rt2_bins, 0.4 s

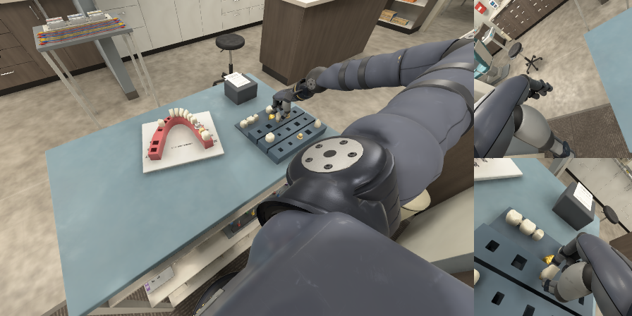R 341 -638 63, -1 0 -100, 97 -25 -1, 6, tips 15 32 124, 16 61 126, 6 44 70, -10 40 61, -21 40 55. L 460 240 310, 0 0 -100, -100 0 0, 96, tips 15 12 123, 21 -106 124, 4 -106 125, -13 -107 122, -28 -104 102. Base. Head -52 52. Camera 97 -59 564, 38 -48 -79, -78 -62 0

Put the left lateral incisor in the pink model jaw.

0 129 129 153 128 127 129 255 128 127 129 128 129 129 128 128 125 128 128 126 128 129 126 128 128 128 128 128 128 0 128 128 128 128 128 128 128 128 128 128 128 128 128 128 128 128 128 128 128 128
